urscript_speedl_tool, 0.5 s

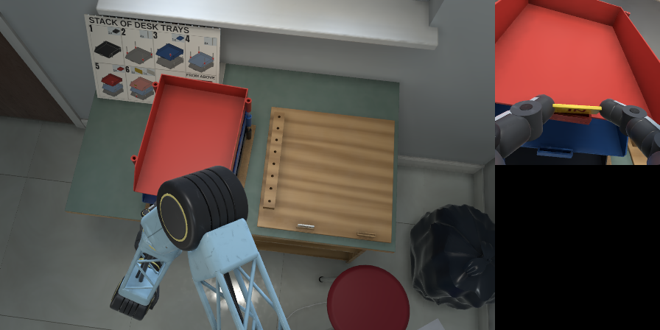R -190 1271 339, 27 35 90, 95 -21 -21, 44, tips 0 -35 176, 30 102 174, 0 33 178, -30 97 176. Camera 1522, 0 94 34, 100 0 0

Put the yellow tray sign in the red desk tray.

speedl(in_tool([0.010, -0.009, 0.012, 0.03, -0.56, -0.02]), a=5)
rq_move(206)
set_thumb([0.000, 0.000, 0.000])
set_index([0.000, 0.000, 0.000])
set_middle([0.000, 0.000, 0.000])
set_ring([0.000, 0.000, 0.000])
